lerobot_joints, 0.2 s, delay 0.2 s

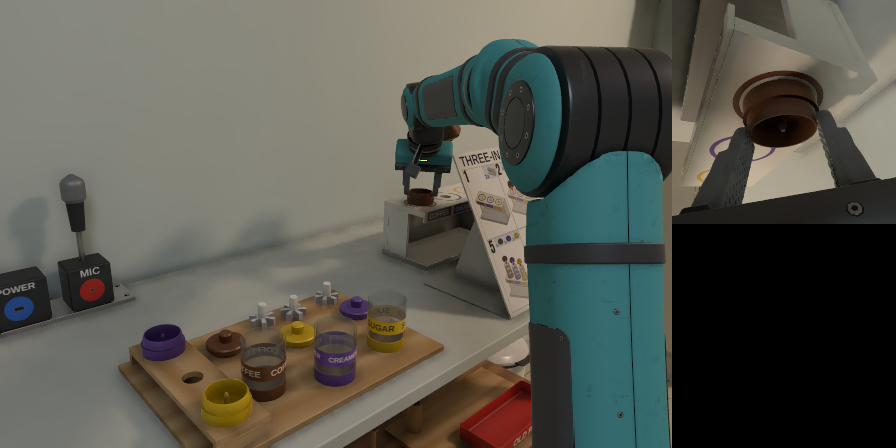R joints 52 15 83 -9 50 17, 568 -705 977, 22 -49 -84, 91 41 0, 50. Camera 114 316 1249, 52 -79 -31, -83 -56 2
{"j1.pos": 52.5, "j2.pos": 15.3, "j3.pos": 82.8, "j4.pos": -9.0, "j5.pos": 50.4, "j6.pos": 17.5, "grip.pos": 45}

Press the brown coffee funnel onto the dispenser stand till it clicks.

{"j1.pos": 52.6, "j2.pos": 16.6, "j3.pos": 83.9, "j4.pos": -9.4, "j5.pos": 48.5, "j6.pos": 18.1, "grip.pos": 36}
